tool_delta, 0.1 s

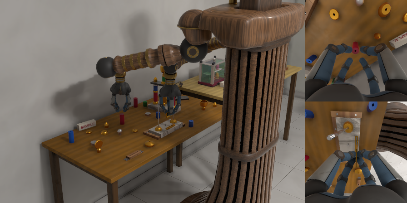R 99 857 2061, 0 100 0, 10 0 -99, 7, tips 0 -13 179, 14 0 179, 1 14 179, -13 0 179. L -206 882 2186, -1 100 0, -65 -1 -76, 41, tips 0 30 179, 30 0 178, 0 -30 179, -30 0 179. Base. Camera 1713, 0 36 93, 100 1 0

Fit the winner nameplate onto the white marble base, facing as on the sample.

R501499531500500500493t500506497i493497497m498492496r507502496 L499497510500500500501i500500500m500500500r500500500
